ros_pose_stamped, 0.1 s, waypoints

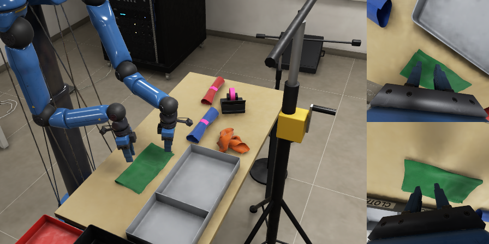R 408 -122 97, 13 0 -99, -41 91 -5, 33. L 516 15 84, -10 1 -99, 38 -92 -4, 33. Base. Camera 1218 -1035 1165, -40 69 -60, 88 47 -6
right_pose: {position: {x: 0.4084, y: -0.1216, z: 0.0973}, orientation: {x: -0.210, y: 0.976, z: -0.014, w: 0.063}}
right_gripper: {position: 0.0334}
left_pose: {position: {x: 0.5158, y: 0.0150, z: 0.0842}, orientation: {x: -0.980, y: -0.194, z: 0.049, w: 0.012}}
left_gripper: {position: 0.0326}
base: {forward: 0.0000, left: 0.0000, turn_left: 0.000}

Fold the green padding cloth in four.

right_pose: {position: {x: 0.3969, y: -0.1107, z: 0.0873}, orientation: {x: -0.149, y: 0.986, z: -0.015, w: 0.071}}
left_pose: {position: {x: 0.5075, y: -0.0120, z: 0.0742}, orientation: {x: -0.991, y: -0.120, z: 0.050, w: 0.007}}
base: {forward: -0.0003, left: -0.0005, turn_left: -0.001}
